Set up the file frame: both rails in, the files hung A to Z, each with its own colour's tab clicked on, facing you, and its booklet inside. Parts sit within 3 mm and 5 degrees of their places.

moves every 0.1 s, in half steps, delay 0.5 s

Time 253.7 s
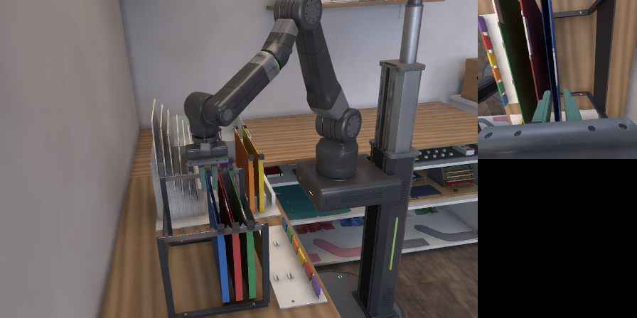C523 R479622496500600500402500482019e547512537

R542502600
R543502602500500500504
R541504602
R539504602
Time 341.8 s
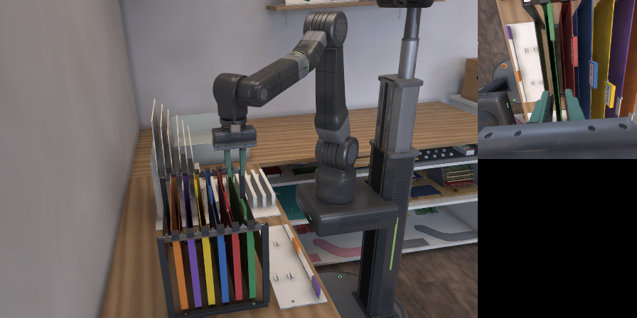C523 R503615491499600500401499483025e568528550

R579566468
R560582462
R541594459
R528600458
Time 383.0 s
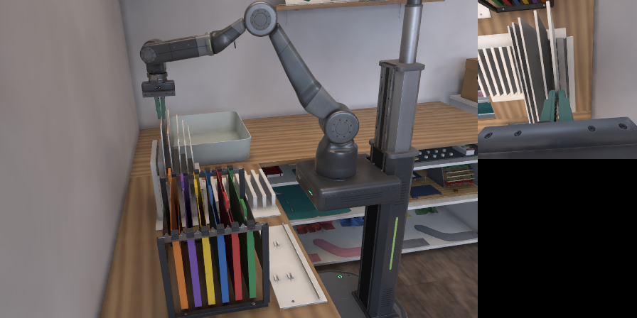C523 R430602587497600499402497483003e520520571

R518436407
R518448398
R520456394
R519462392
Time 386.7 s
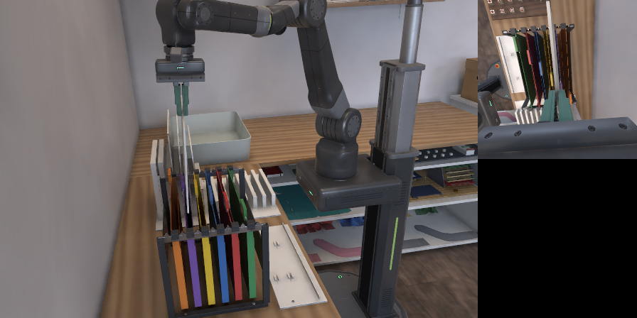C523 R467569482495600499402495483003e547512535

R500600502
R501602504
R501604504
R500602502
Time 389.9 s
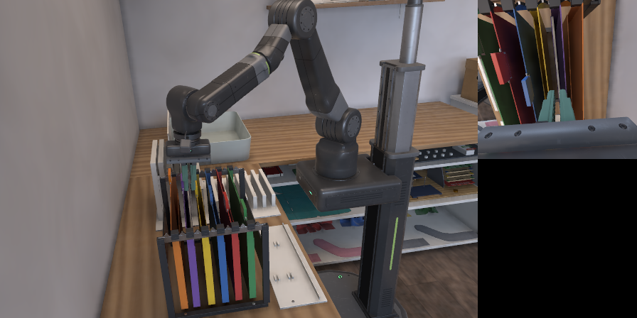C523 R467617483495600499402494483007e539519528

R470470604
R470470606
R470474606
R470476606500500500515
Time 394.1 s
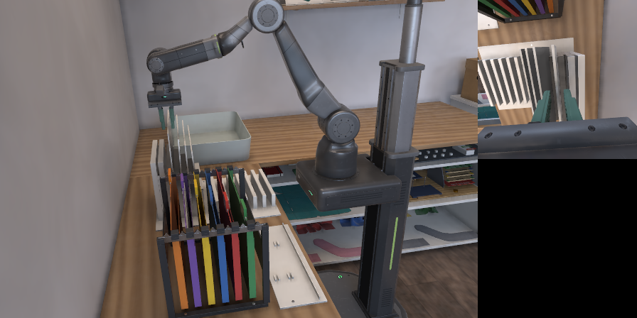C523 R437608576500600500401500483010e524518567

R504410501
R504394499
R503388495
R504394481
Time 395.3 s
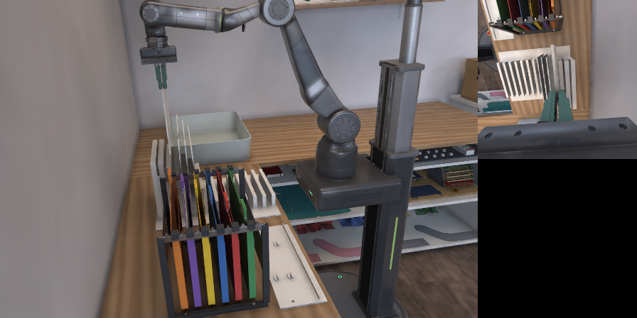C523 R439570566500600500401500483003e531513564

R520498394
R520496394
R520496394
R522498394
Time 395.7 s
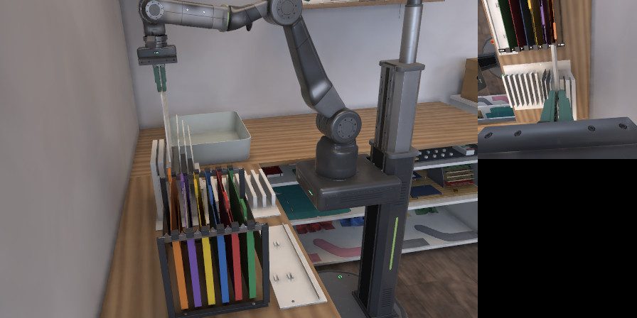C523 R443568543500600500401500483003e534512556

R526498395
R537496401
R551498408499500504500
R565498416
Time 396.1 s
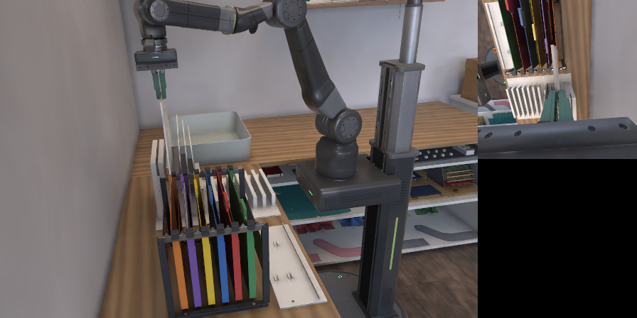C523 R447568520500600500401500483003e536513548

R574498422499500504500
R575498426499498504500
R575498428499498504500
R568498440501500504500
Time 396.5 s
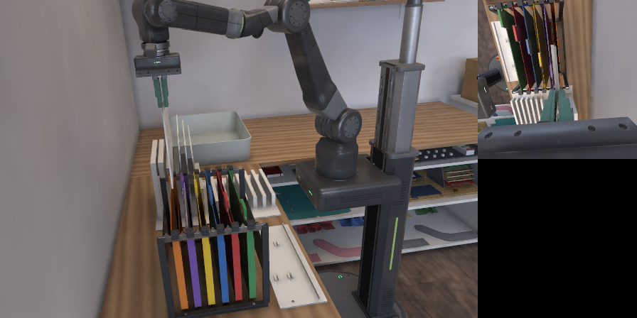C523 R453568498500600500401500483003e536516539

R554498453
R533498473500500502500
R515498491
hold
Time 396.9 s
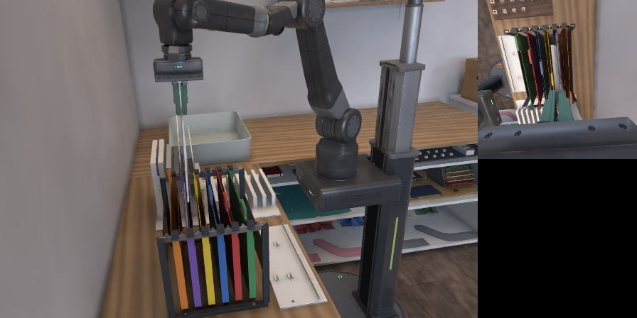C523 R469568481496600499402496482003e546513535

hold
hold
hold
hold
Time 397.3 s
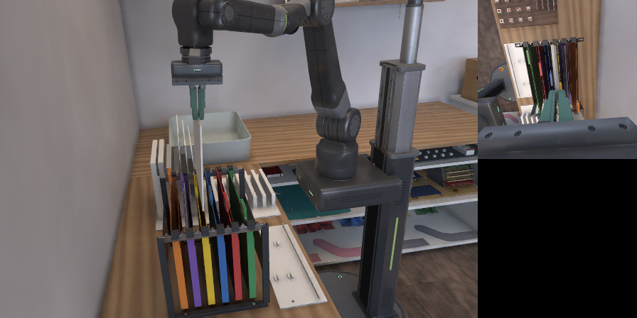C523 R478568471494600499402494483003e552512532

R501496506
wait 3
R503516504
R503536504
R501554504
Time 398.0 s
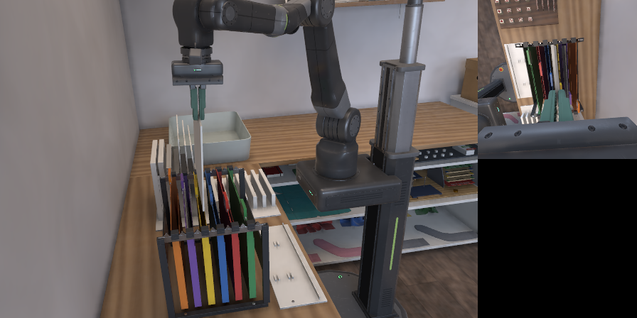C523 R478568472494600499402494483003e552512532

R501564504
R501582504
R501596504
R498602502
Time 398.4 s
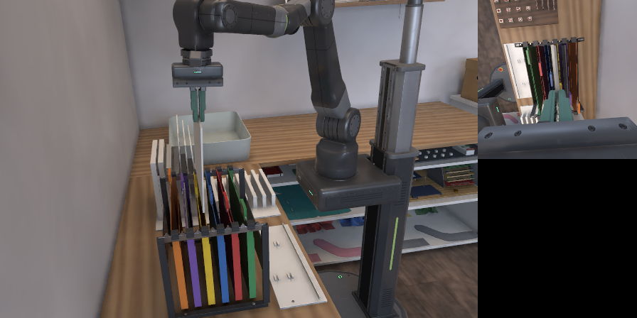C523 R478571472494600499402494482003e552512532

R498602502
R501602504
R501602504
R500600502
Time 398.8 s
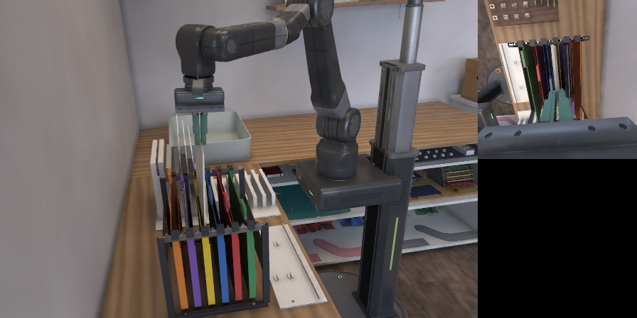C523 R478590472494600499402494482003e551513531

R500596502
R500580502
R501558504
R501540504
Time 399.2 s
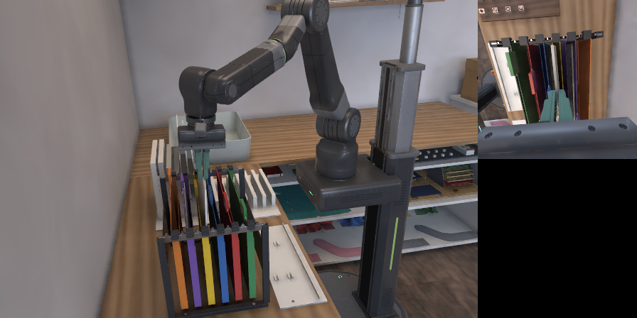C523 R477609472494600499402494482003e548515527

R501526504
R500512502
R502502502500500500510
R502498502500500500505
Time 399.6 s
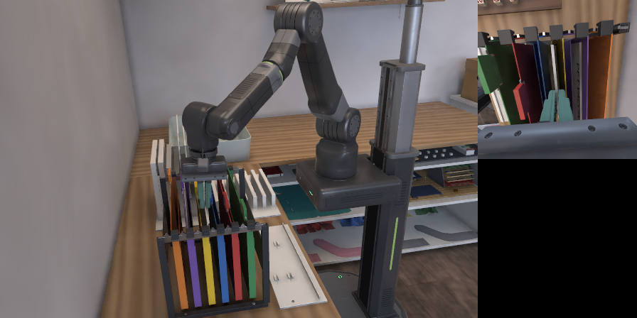C523 R477629471494600499402494483003e543521522

hold
R501498504
hold
hold
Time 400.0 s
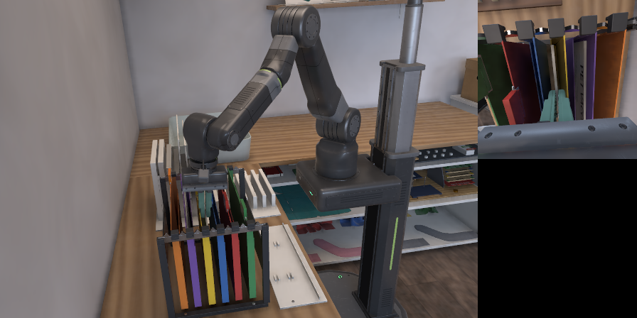C523 R477634472495600499402494483003e540523519

R502498502
hold
hold
hold
R503476504
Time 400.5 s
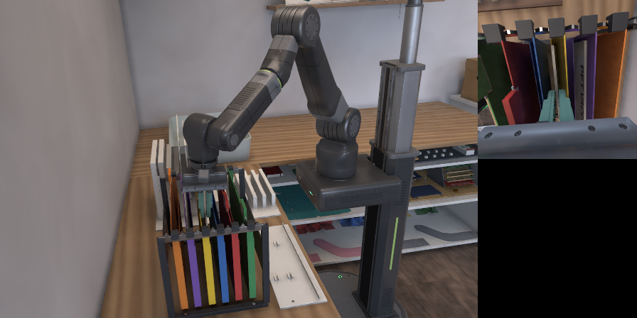C523 R477634472495600499402495483007e540523519

R505450503
R507420503
R504406509
R495420538
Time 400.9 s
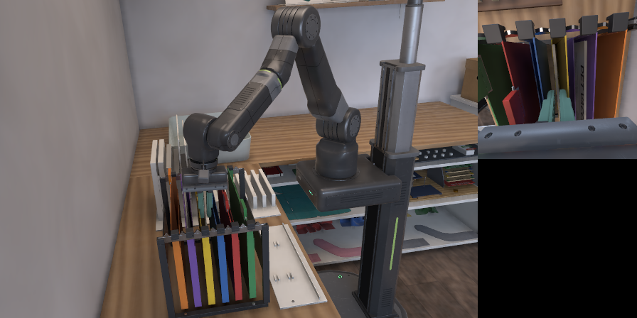C523 R477634472495600499402495483007e540523519

R483444571
R474468595
R472480604
R470486606
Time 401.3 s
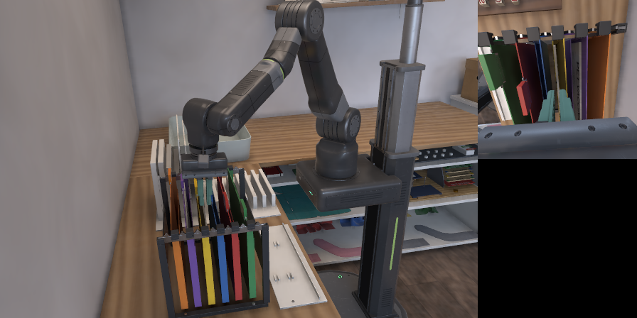C523 R477620472494600499402494482007e545518524

R470484606
R470484606
R470484606
R471486608
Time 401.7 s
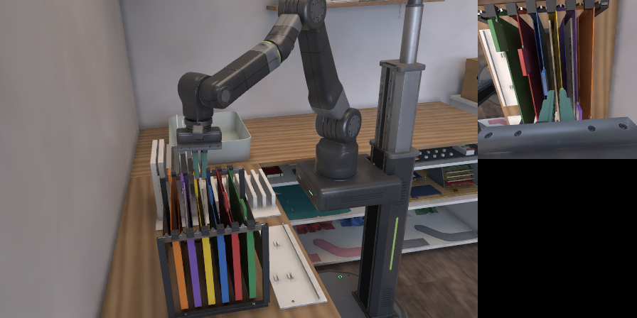C523 R472612490495600499402494483007e546513535

R471486608
R470486606
R468486604500500500515
R468486604502500498500
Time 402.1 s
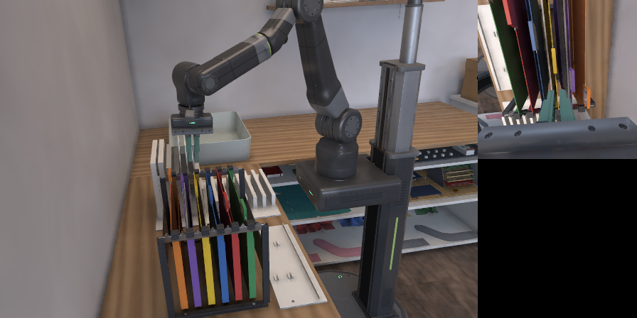C523 R465609512495600499402495483007e545510545

R468488604
R468490604502500498500
R466490605501500496500
R465492603501500496500
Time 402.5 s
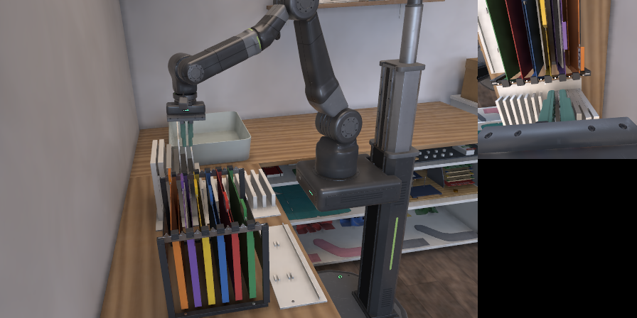C523 R459606531495600499402495482007e544509552

R466492596501500496500
R475492578
R483494556
R494496530502500500500
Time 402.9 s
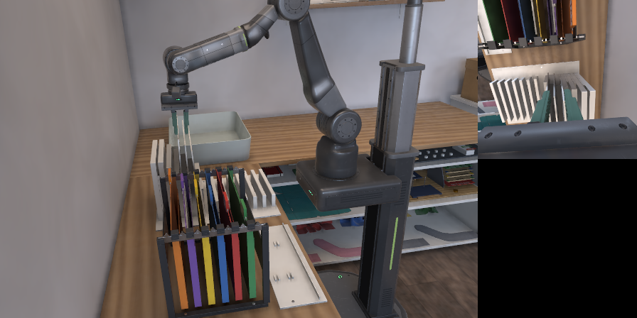C523 R452604554497600499402497482022e540509559

hold
R502498500
hold
hold
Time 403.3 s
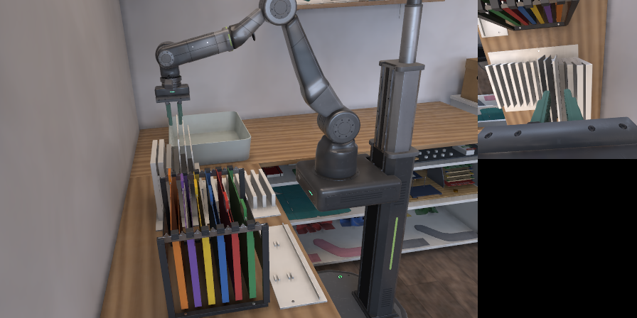C523 R444603573500600499402500482022e532513566

hold
R502498498
R501498496
hold
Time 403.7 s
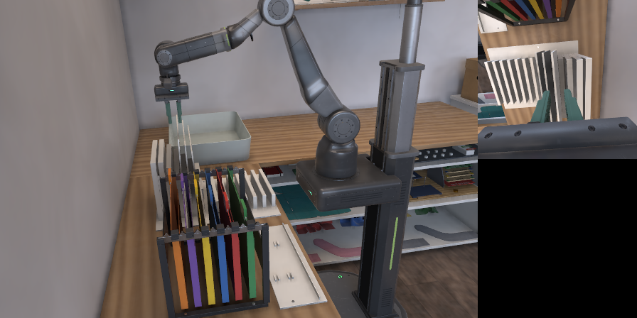C523 R444602575500600500402500482022e531513566

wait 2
R502502520
R498506543500500502500
R494510573
R493514587499500504500
R495528576
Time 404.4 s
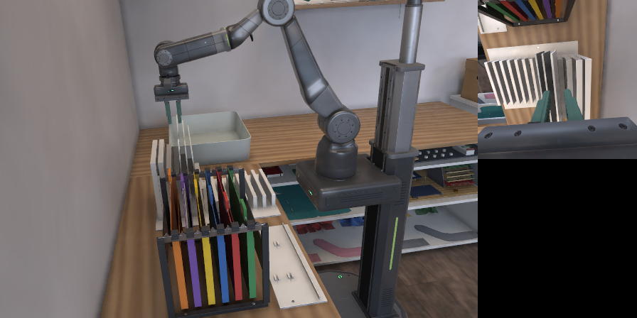C523 R444602574500600500402500482022e531513566

R498540551
R501542524
R502534508
R502520500
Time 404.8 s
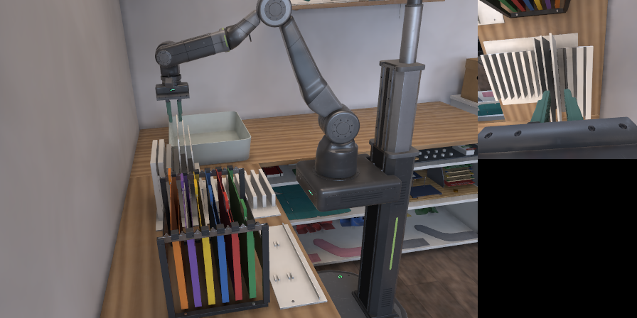C523 R443604585499600500402499482022e530514569

hold
hold
hold
R504498499500500502478
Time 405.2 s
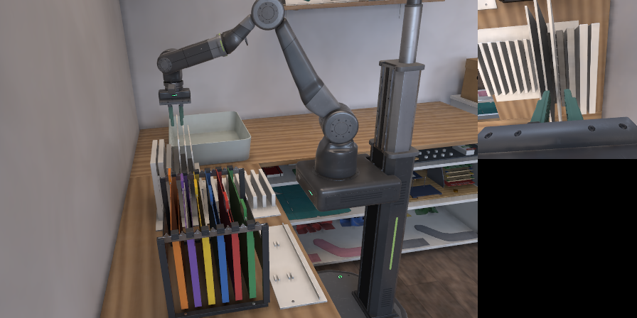C523 R442612595498600499402498482022e526516574

hold
hold
hold
hold
hold
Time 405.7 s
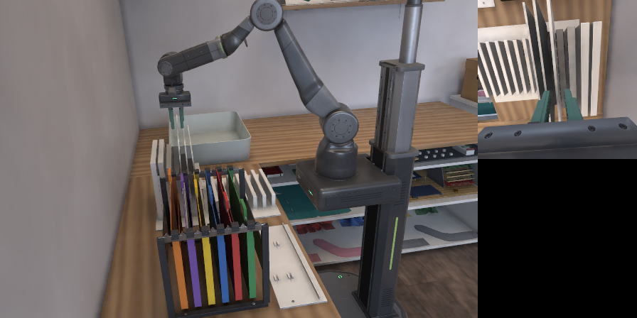C523 R442614594498600499402498482022e525517574

R502486498
R502464500
R502434500
R502406500
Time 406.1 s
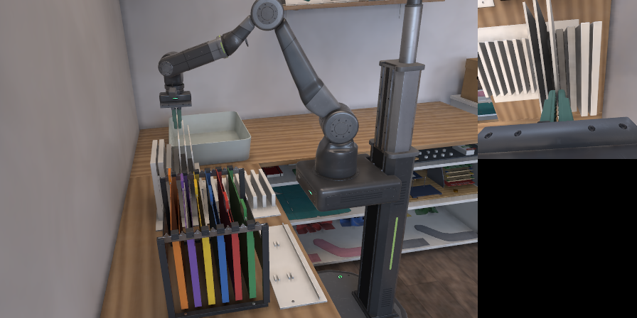C523 R442614595497600499402497482003e526516574

R502388500
R502384500
R504386491
R506390476
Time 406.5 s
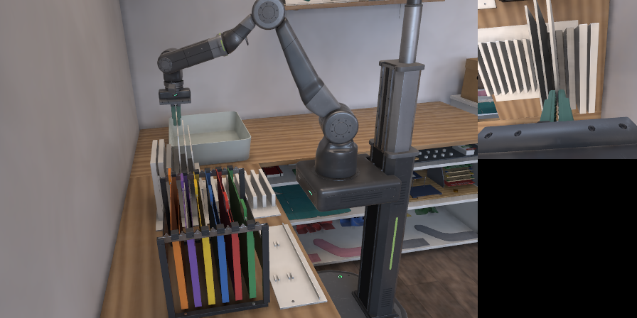C523 R442609594497600499402497482003e527516574

R511406451
R515432422500500498500
R519458400
R521482390
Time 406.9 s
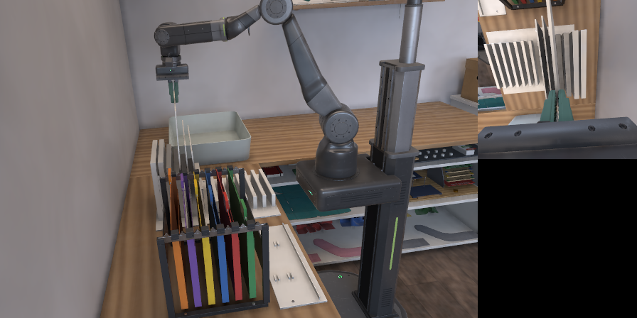C523 R442584594497600499402497482003e533512574

R522492387500500500500
R522498387
R520498388
R523498389500500498500
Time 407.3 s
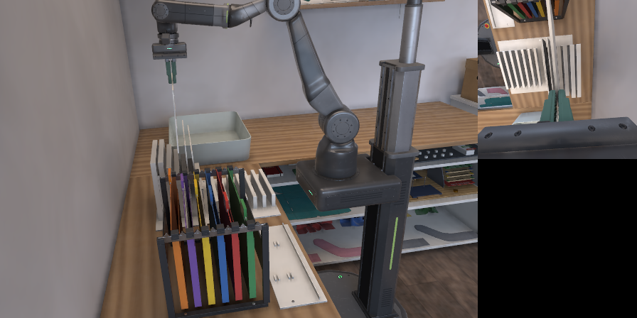C523 R444569579498600499402498483003e538510569

R523498389
R520498388
R523496389
R527496391
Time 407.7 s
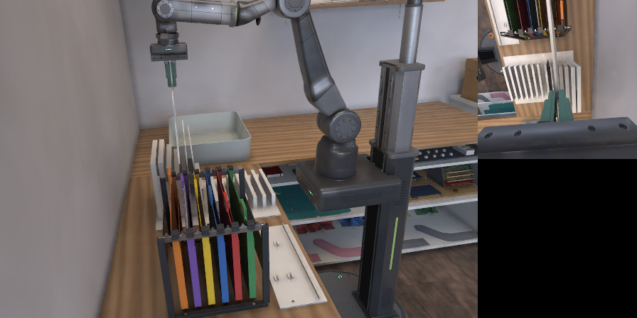C523 R449568555498600500402498483004e542508561

R541496400
R562498412
R584498428
R597498442498500502500
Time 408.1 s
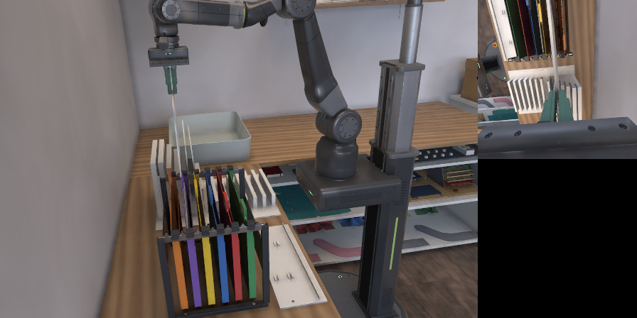C523 R452568534499600500402499483003e543508555

R600498449499500504500
R602498451
R600498449498500502500
R600498449498500502500
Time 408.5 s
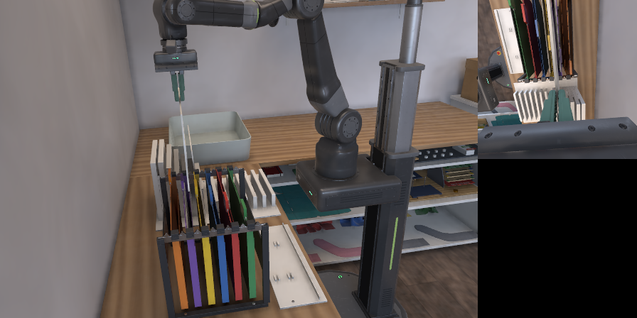C523 R465568512499600500402499483003e551507549

R589498458498500502500
R569498468
R541498482
R517498493500500500500
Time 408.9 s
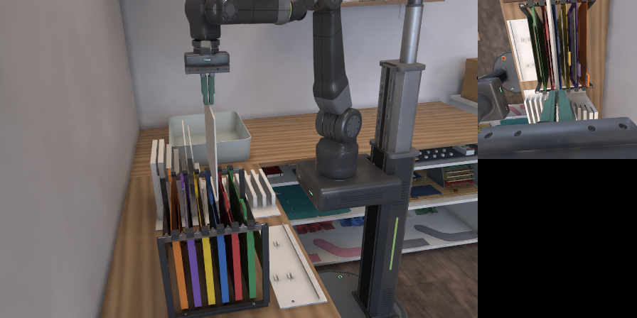C523 R487568501496600500402496483003e565502553

hold
hold
hold
hold
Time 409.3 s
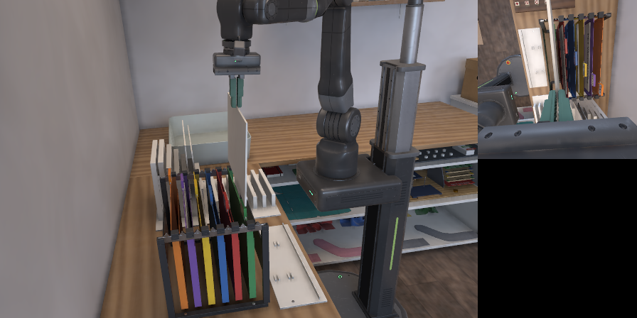C523 R501568494495600499402495483003e572501556

hold
R501500504
hold
R501498504
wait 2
R501516504
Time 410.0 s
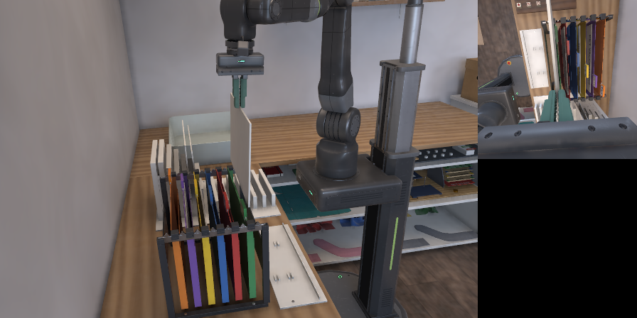C523 R502568493495600499402495483003e573501556

R500536502498500500500
R500554502
R500566502
R500584502
R498596502
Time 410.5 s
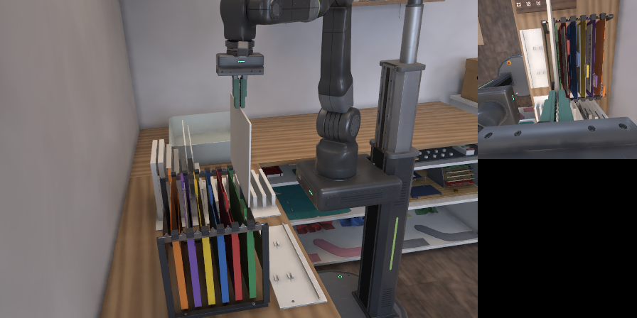C523 R502568493495600499402495483003e573501556

R498602502
R498604502
R498604502
R498604502
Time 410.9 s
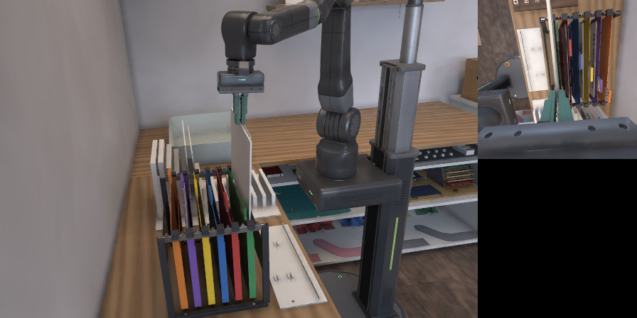C523 R502581493495600498402494483003e572501555

R500602502
R500596502
R500578502
R498558502
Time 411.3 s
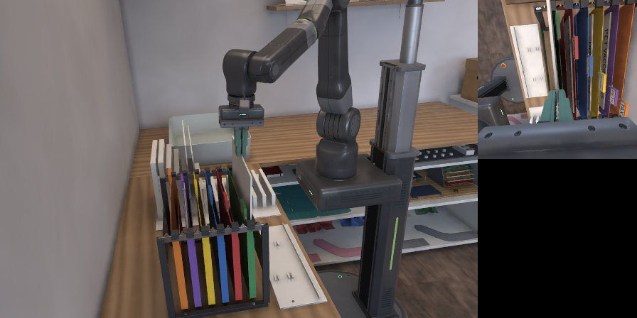C523 R501607493495600498402494483003e565504547

R500540502
R501526504
R503514504
R500504502500500500510
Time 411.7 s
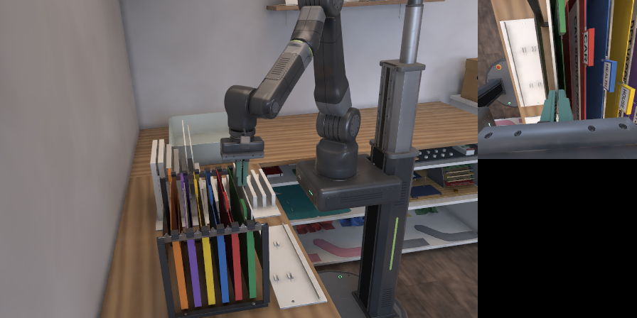C523 R501626493495600499402495483003e560507540

R500498502500500500505
hold
hold
R500498502
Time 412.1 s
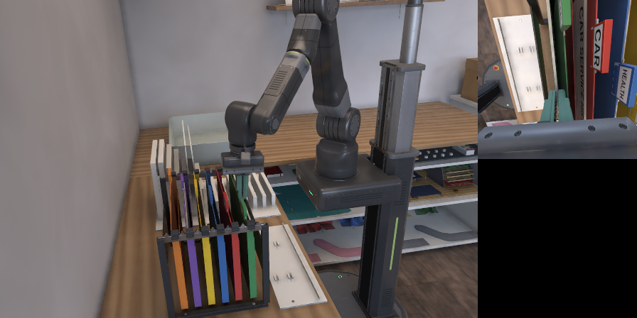C523 R500634493495600499402494483003e556510534

hold
hold
hold
R502478502
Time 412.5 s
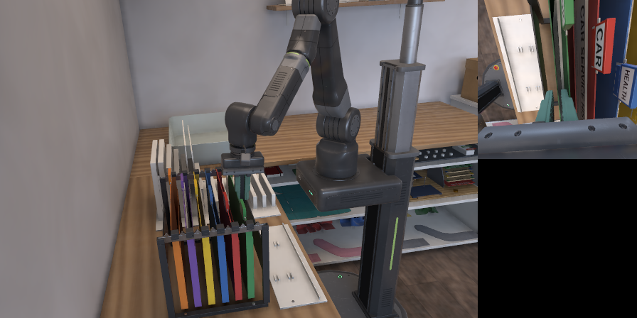C523 R501634493495600499402495483009e555510534

R505452503
R505422503
R504408509500500500515
R487422535
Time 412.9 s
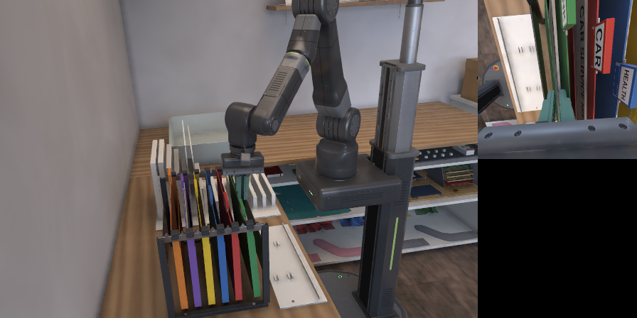C523 R500634493495600499402495483007e555510534

R466450564
R449474584500500498500
R445488591
R443494595502500498500
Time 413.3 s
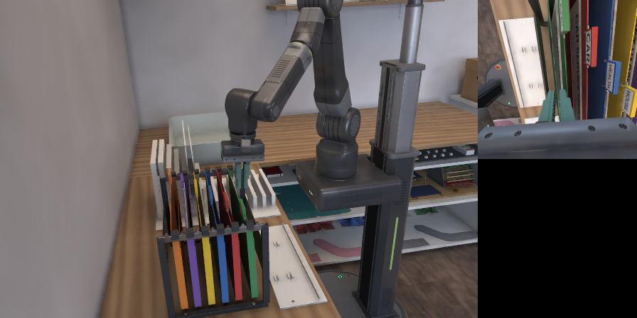C523 R501623493494600499402494483007e559507539

R443494595
R443492595502500498500
R443492595
R443494595
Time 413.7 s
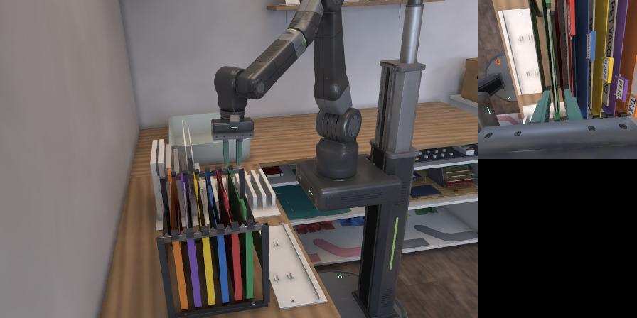C523 R493613507495600498402495483022e562504548

R443494595502500500500
R443494595
R443494595502500498500
R445494594
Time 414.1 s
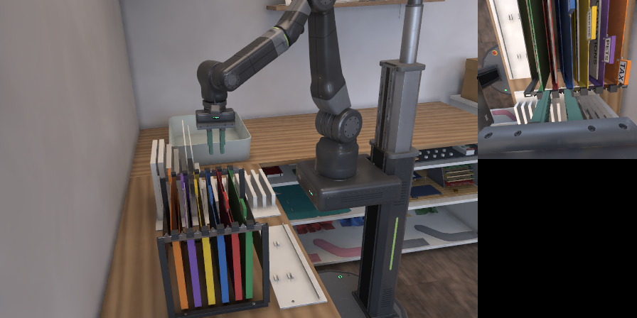C523 R481612527497600499402497483022e557504554

R445492593
R445492593502500500500
R448492588
R457496572
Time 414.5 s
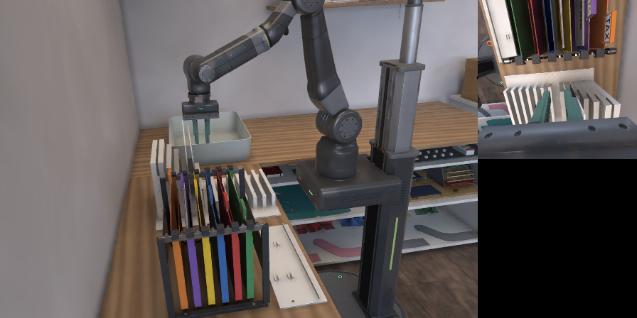C523 R468610547498600499402498483022e550505558

R471496551502500500500
R487496527
hold
hold
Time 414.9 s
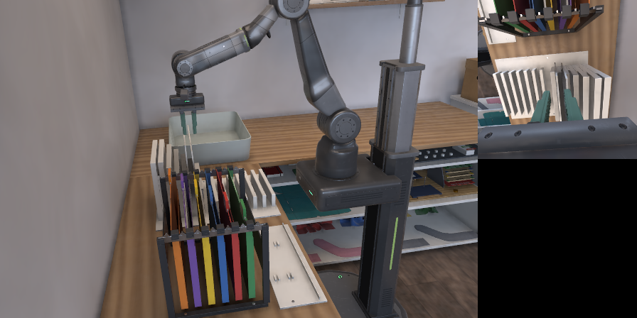C523 R455609568500600499402499483022e538510565

hold
hold
hold
R502498498
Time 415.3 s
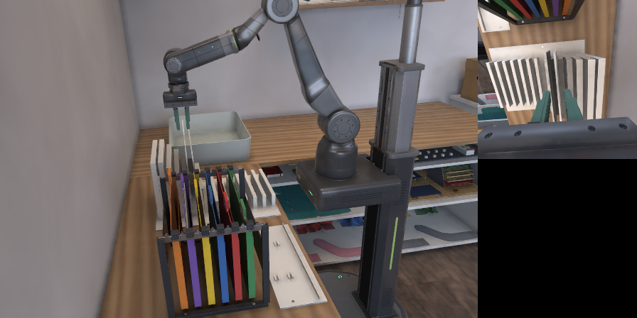C523 R450609576500600500402500483022e534511567

hold
hold
hold
R500502518
R496506544
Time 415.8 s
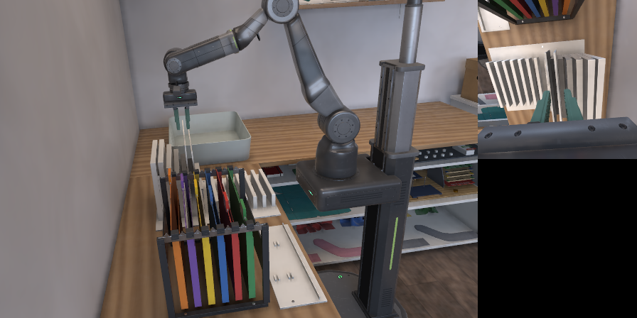C523 R450609575500600500402500483022e534511567

R490510571
R487514586
R491526575
R494538552500500500500
R499542525
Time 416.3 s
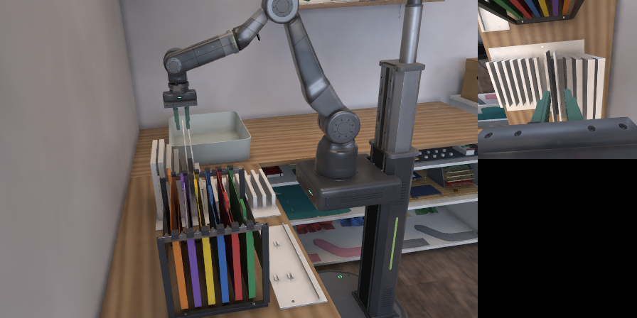C523 R450609576500600500402500483022e534511567

R501536506
R504520499
hold
hold
